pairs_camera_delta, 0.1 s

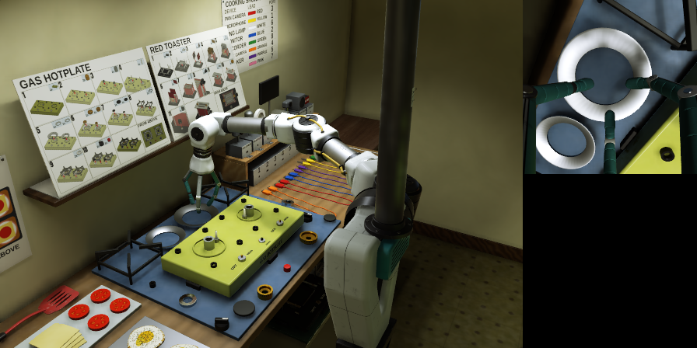R -215 110 1689, -10 86 50, 85 33 -41, 50, tips 0 -31 199, 27 16 199, -27 16 199. Base. Camera 914, -1 -90 -44

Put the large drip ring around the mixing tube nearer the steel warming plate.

position x=+0 y=+15 z=+9 rotation rx=+0.4 ry=+0.0 rz=+0.4 grip=+1 index index_x=+0 index_y=+0 index_z=+0 middle middle_x=+0 middle_y=+0 middle_z=+0 | base forward=+0 left=+0 turn_left=+0.0
